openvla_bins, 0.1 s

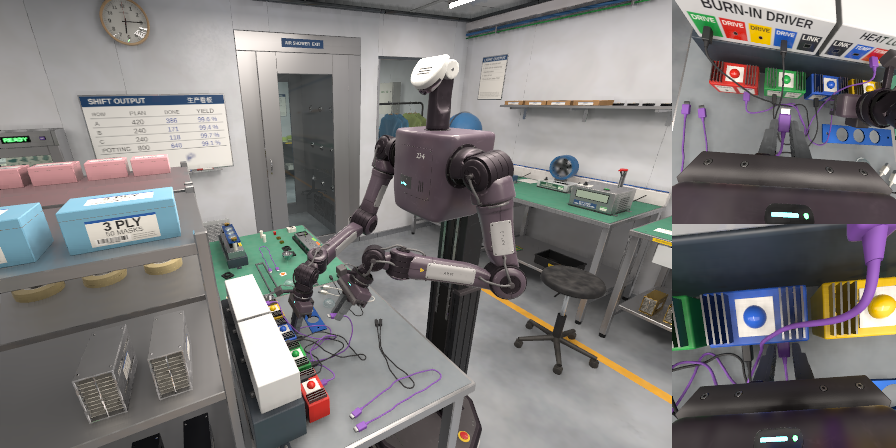R -146 369 1141, -22 94 24, -44 -32 84, 22. L 4 271 971, -51 83 22, -40 -45 80, 16. Base. Camera 790, -2 -93 -36

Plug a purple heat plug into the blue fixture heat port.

128 128 128 128 128 128 69 128 128 128 128 128 128 0 128 128 128
